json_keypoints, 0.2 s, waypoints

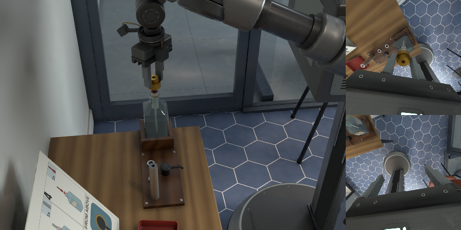R 328 -205 393, 0 0 -100, 0 -100 0, 110. L 535 28 238, 0 1 -100, -66 -75 0, 37. Base. Camera 513 1070 964, -2 -77 -63, -100 4 -2
{"right": {"points": [328.0, -205.3, 513.0, 328.2, -139.9, 393.2, 328.2, -269.9, 392.8]}, "left": {"points": [535.5, 27.2, 358.2, 516.3, 6.6, 238.1, 554.0, 49.4, 238.3]}, "base": [0.0, 0.0, 0.000]}

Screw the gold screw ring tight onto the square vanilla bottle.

{"right": {"points": [328.1, -204.9, 513.3, 328.3, -139.5, 393.5, 328.4, -269.5, 393.1]}, "left": {"points": [535.5, 27.2, 340.0, 518.5, 8.8, 219.9, 552.0, 46.9, 220.1]}}
